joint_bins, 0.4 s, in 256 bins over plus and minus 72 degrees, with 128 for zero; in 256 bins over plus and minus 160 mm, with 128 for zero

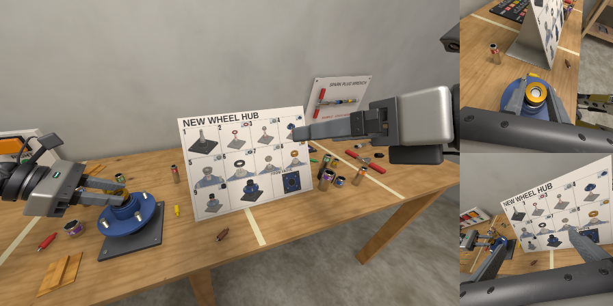R joints 71 58 -31 140 -97 73 50, 375 -105 1163, 61 63 -48, 60 -76 -25, 110. L joints 103 111 -101 127 -56 55 -50, 339 310 999, 45 -65 -61, -82 -58 0, 35. Torso joints 379. Base. Camera 128 13 1273, 83 12 -54, 14 -99 0

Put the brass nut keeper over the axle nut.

128 128 128 128 128 128 128 255 128 128 128 128 128 128 128 133 128 128 128 128
